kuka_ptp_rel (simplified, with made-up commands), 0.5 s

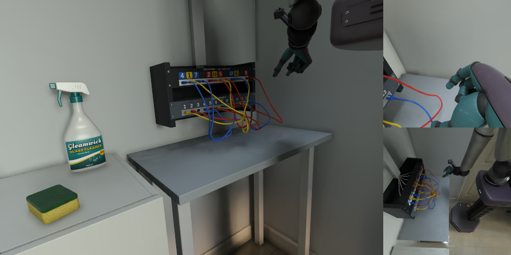R joints -17 38 -22 141 45 -41 65, 421 -142 1051, 65 -4 -75, -7 -100 0, 39, tips 15 10 124, 15 84 126, 7 44 74, -10 40 66, -22 39 59. Torso joints 849. Base. Camera -40 586 1031, 82 -53 -20, -56 -83 -8

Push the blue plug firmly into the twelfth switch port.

END
